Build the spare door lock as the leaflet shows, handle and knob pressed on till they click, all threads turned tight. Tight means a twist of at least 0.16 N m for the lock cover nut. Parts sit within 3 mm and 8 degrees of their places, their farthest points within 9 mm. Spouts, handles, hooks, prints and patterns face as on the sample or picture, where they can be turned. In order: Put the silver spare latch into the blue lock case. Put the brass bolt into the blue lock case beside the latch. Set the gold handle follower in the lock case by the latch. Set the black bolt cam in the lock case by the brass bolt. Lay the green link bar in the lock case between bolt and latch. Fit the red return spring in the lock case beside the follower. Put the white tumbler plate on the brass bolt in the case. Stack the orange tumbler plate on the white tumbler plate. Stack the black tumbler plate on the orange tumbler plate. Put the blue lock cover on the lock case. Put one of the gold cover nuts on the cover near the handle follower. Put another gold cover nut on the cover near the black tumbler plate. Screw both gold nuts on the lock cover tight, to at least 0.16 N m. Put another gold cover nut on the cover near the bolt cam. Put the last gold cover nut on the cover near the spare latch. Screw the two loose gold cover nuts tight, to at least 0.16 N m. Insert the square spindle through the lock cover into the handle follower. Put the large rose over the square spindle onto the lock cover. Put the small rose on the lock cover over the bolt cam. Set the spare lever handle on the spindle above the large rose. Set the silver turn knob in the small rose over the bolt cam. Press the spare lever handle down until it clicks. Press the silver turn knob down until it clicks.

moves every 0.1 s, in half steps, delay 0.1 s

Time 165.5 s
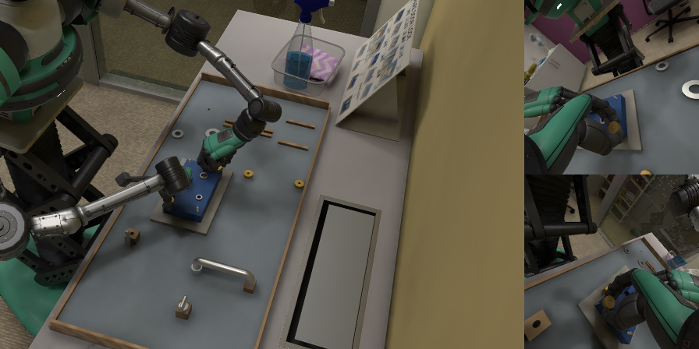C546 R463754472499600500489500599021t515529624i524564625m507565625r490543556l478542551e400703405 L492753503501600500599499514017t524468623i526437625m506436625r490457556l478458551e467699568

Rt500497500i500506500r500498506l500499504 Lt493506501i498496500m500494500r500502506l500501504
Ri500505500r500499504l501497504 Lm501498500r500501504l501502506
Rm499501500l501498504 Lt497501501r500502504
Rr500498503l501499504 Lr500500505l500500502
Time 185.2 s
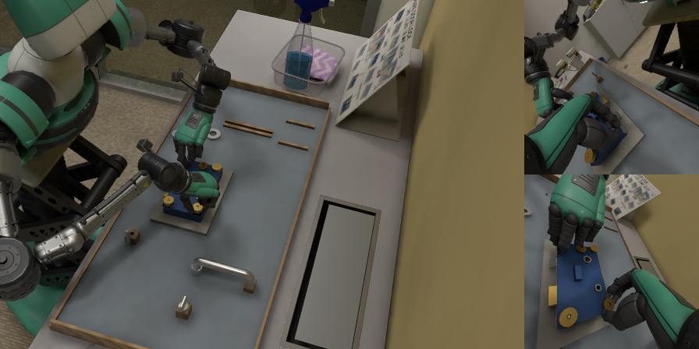C546 R482753468500600501583500556016t515527625i524557625m505557625r490543556l478542551e404714393 L473753509504600495550502587001t515462624i524448626m506443625r490460565l479461558e462729607

L499500503t501489497i498504498m500505497r500500498l500499499
Lt502483495i498506497m500508496r500500497l501500497
R500498500 L500500500t502485495i498506497m499508496r500500497l501500497
Lm499508496r500500497l501500497
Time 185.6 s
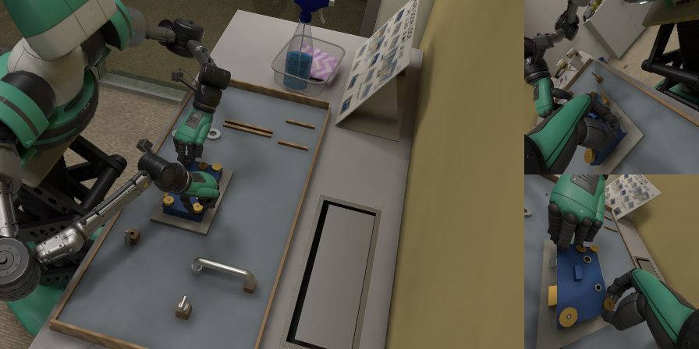C546 R482753468500600501583500556016t515527625i524557625m505557625r490543556l478542551e404714393 L473753509504600495550502587000t515458623i523451625m506444626r490460564l479461558e462729607

Li498507497r500500497l500500498
Lt502489495r500500497l500500498
Li499506497r500500497l500500498
Rt501518495i499491497m500493496 Lt501490496i499506498m500507497
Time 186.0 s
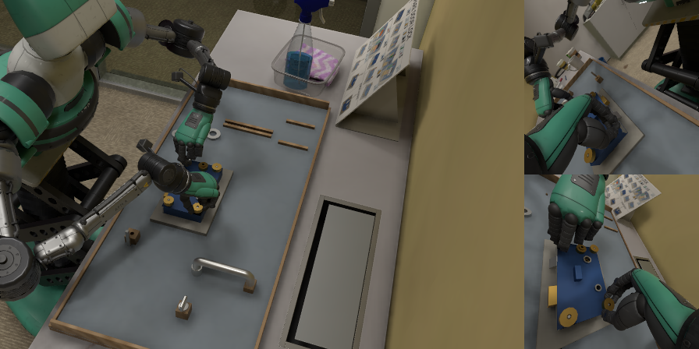C546 R482753468500600501583500556016t515527625i524557625m505558625r490543556l478542551e404714393 L473753509504600495550502587000t515457623i523450625m506444625r490460560l479461555e462729607

Rt500508499i499496499m500497499 Lt501495498i499503499m500503498r500499500
Rt500499500i499500500m500501500 Lt500501500i499500500m500499500r500500502l500500501
Rt500499500i499501500 Lt500501500i500499500
R500500500t500499500i500502500m500501500 Lt500501500i500498500m500499500l500500501
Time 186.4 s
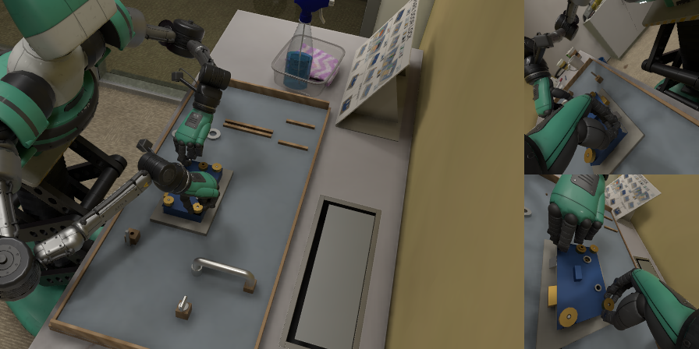C546 R482753468500600501583499556018t515526625i524558626m505559625r490543556l478542551e404714393 L473753509504600495550502587000t515458623i524450625m506443625r491460560l479461554e462729607

Rt500499500i500502500m500502500 Lt500502500i500497500m500498500
Rt500497500i500504500m500504500 Lt500504500i500496500m500496500
Rt500495499i500510500m500509500r500500503l500499504 Lt500511501i500487500m500491500r500500502l500500502
Rt500497499i500508500r500499504l500499503 Lt500517502i500482501m500487500l500500504
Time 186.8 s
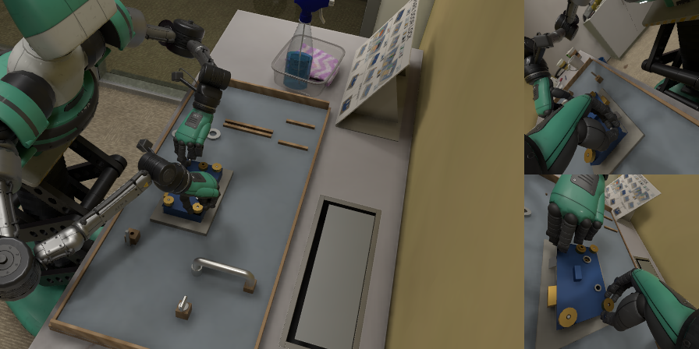C546 R482753468500600500583499556023t515523625i524561626m505561625r490543556l478542551e404714393 L473753509504600495550502587002t515461623i524447625m506440625r491460561l479461555e462729607

Rt500501500m501505500r500498507l501498505 Lt500520502i500480501m500484500r500500502
Rt500503500r500499504l500500503 Lt500515501i500486500r500500502
Rt500503500r500500503l500500503 Lr500500502l500500501
Rr500500502l500500502
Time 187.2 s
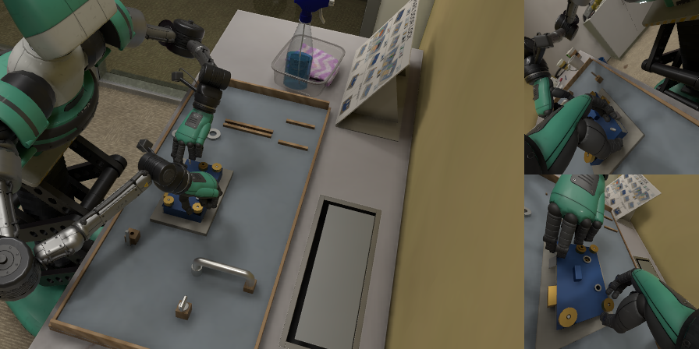C546 R482753468500600500583500556032t515522625i524569626m506569625r490541562l478540556e404714393 L473753509504600495550502587042t515481625i524425626m506423626r491460563l478461558e462729607

Rr500500502 Li500499500r499500502
Rr500500502l500500501 Li500499500l501500501
Rl501500501
Rr500499501
Rr500499501 L500488500
Rl500499501 L500474500
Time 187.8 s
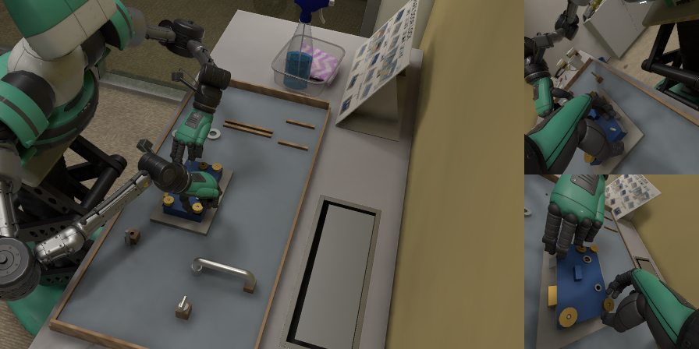C546 R482753468500600500583500556030t515524625i524569626m506569625r490541565l479540558e404714393 L473753509504600495550502587048t515484625i524422625m506422625r490460566l479461560e462729607

L505462507500492500500
L511456517500482500500
R498490501 L524460536501464502500
R498480501 L537470550503448503500
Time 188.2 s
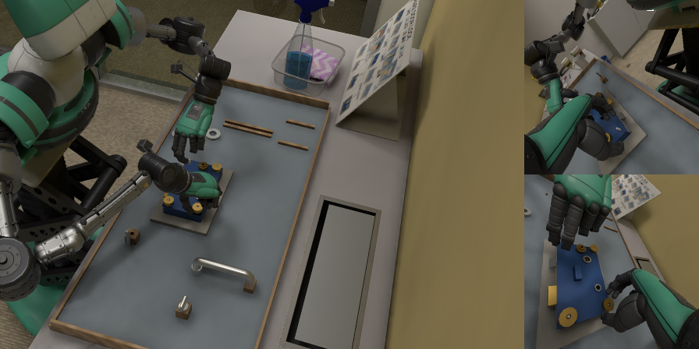C546 R482753468500600501583500556030t515524625i524569626m506569625r490540566l479539559e404714393 L474746511504600495544502590048t515484625i524422625m506422625r490460566l479461560e462726608

R500474500 L543480561503438503500
R500478500 L546486562503434503500
R500484500 L544488563501432504500
L546488562501434504500
